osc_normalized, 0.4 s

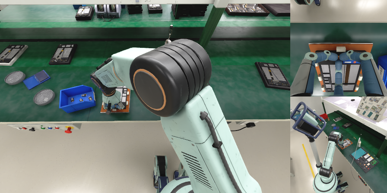R 352 411 22, 0 1 -100, 41 91 1, 6, tips 0 -11 133, 10 5 133, -10 6 133. Base. Head 5 58. Camera 50 216 636, 53 5 -85, 9 -100 0

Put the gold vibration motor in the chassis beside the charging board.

[0.000, 0.000, -0.018, 0.000, 0.000, 0.000, 1.00, 0.000, 0.000, 0.000, 0.000, 0.000, 0.000, 0.000, 0.000, 0.000, 0.000, 0.000, 0.000, 0.000, 0.000]
